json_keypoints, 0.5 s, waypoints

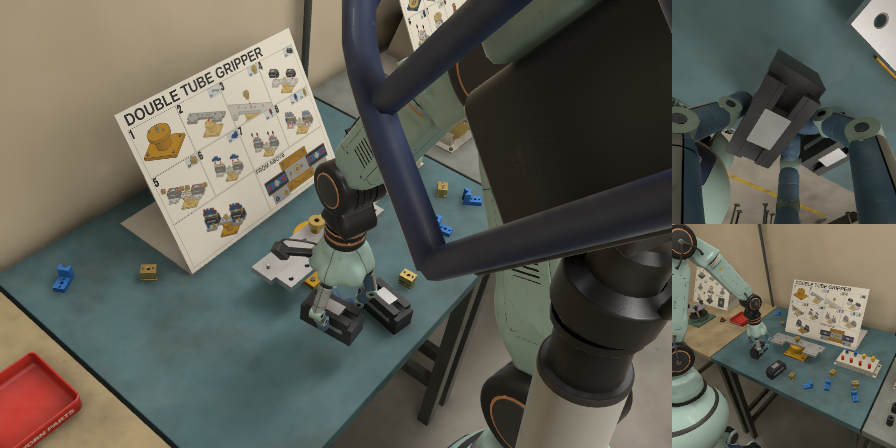R 313 -83 86, -1 0 -100, 10 -100 -1, 29, tips 0 -37 147, 9 12 142, -10 12 141. Base. Camera -33 484 889, 39 -61 -69, -79 -60 8
{"arm": {"points": [314.6, -83.6, 205.8, 310.6, -58.4, 85.9, 315.3, -107.6, 85.6], "thumb": [0.0, -37.3, 146.9], "index": [9.0, 12.3, 141.6], "middle": [-9.8, 12.2, 141.4]}, "base": [0.0, 0.0, 0.000]}

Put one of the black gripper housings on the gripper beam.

{"arm": {"points": [394.9, -98.2, 256.0, 377.2, -88.7, 136.4, 405.4, -108.5, 135.6], "thumb": [0.0, -0.3, 129.9], "index": [14.1, -11.7, 136.6], "middle": [-13.9, -10.8, 136.4]}, "base": [-0.1, -0.1, 0.000]}
